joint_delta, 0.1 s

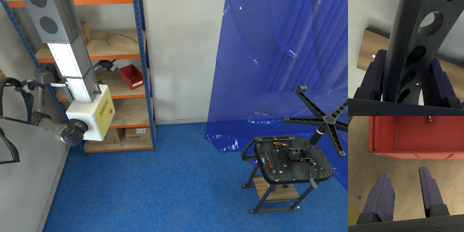R joints 66 24 80 134 115 87 -19, 49 -658 445, -29 -54 -79, -79 61 -13, 33. L joints 77 -21 -63 55 -18 -77 82, 683 -198 549, 99 8 -12, -11 97 -20, 44. Torso joints 372. Base. Camera -691 1005 1585, 8 -69 -72, -99 -11 -1

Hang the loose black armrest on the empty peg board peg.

R500499500500500500501500 L499500495496497502494490 B500500500
